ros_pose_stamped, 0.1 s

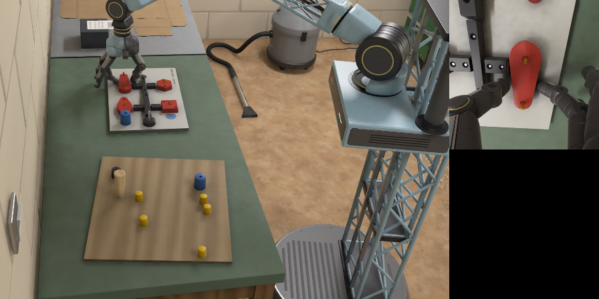R 867 -317 898, -2 3 -100, 98 21 -1, 43, tips 0 -34 176, 30 95 176, 0 32 178, -30 95 176. Base. Camera 540 1535 2031, -3 -79 -61, -100 -3 9
pose: {position: {x: 0.8674, y: -0.3174, z: 0.8983}, orientation: {x: -0.627, y: -0.779, z: -0.006, w: 0.015}}
gripper: {position: 0.0431}
thumb: {thumb_x: 0.0000, thumb_y: -0.0344, thumb_z: 0.1758}
index: {index_x: 0.0303, index_y: 0.0952, index_z: 0.1764}
middle: {middle_x: 0.0000, middle_y: 0.0320, middle_z: 0.1781}
ring: {ring_x: -0.0303, ring_y: 0.0948, ring_z: 0.1761}
base: {forward: 0.0000, left: 0.0000, turn_left: 0.000}

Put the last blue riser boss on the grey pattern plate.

pose: {position: {x: 0.8660, y: -0.3155, z: 0.9040}, orientation: {x: -0.627, y: -0.779, z: -0.006, w: 0.015}}
gripper: {position: 0.0429}
thumb: {thumb_x: 0.0000, thumb_y: -0.0338, thumb_z: 0.1760}
index: {index_x: 0.0303, index_y: 0.1128, index_z: 0.1666}
middle: {middle_x: 0.0000, middle_y: 0.0322, middle_z: 0.1779}
ring: {ring_x: -0.0303, ring_y: 0.1124, ring_z: 0.1664}
base: {forward: 0.0002, left: 0.0000, turn_left: 0.000}
